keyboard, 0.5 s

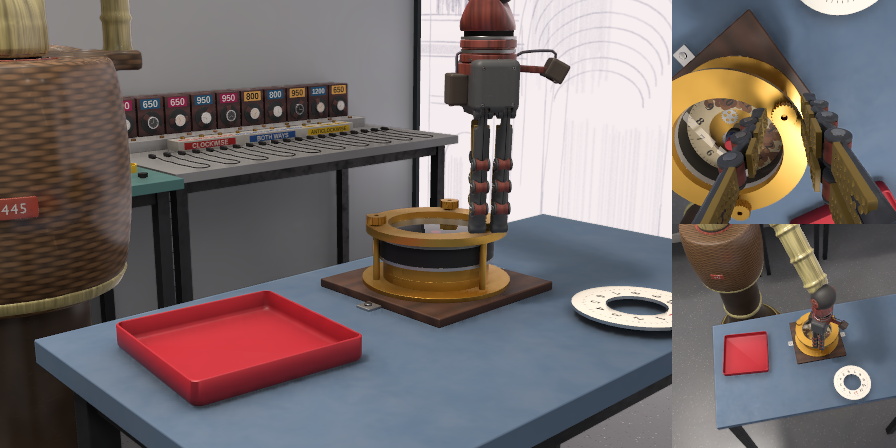R 173 220 978, 0 100 0, 10 0 -100, 32. Camera 334, 0 23 97, 100 1 0

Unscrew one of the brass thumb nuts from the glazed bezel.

> e8 x16
